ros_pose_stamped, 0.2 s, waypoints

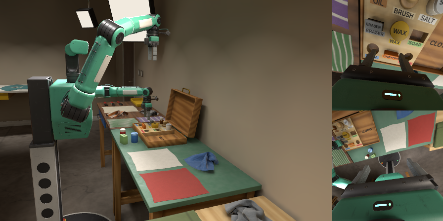R 499 -44 606, 0 0 -100, 0 -100 0, 110. L 573 405 122, 0 1 -100, 14 -99 -1, 68. Base. Camera 151 -1482 648, 29 93 -24, 96 -29 3
right_pose: {position: {x: 0.4988, y: -0.0437, z: 0.6057}, orientation: {x: 1.000, y: 0.000, z: -0.001, w: 0.001}}
right_gripper: {position: 0.1100}
left_pose: {position: {x: 0.5730, y: 0.4050, z: 0.1224}, orientation: {x: -0.998, y: -0.068, z: -0.001, w: 0.003}}
left_gripper: {position: 0.0684}
base: {forward: 0.0000, left: 0.0000, turn_left: 0.000}

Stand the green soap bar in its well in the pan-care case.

right_pose: {position: {x: 0.4991, y: -0.0437, z: 0.6056}, orientation: {x: 1.000, y: 0.000, z: 0.000, w: 0.000}}
left_pose: {position: {x: 0.5423, y: 0.3725, z: 0.1224}, orientation: {x: -0.996, y: -0.088, z: 0.002, w: -0.002}}
base: {forward: 0.0006, left: 0.0000, turn_left: 0.000}
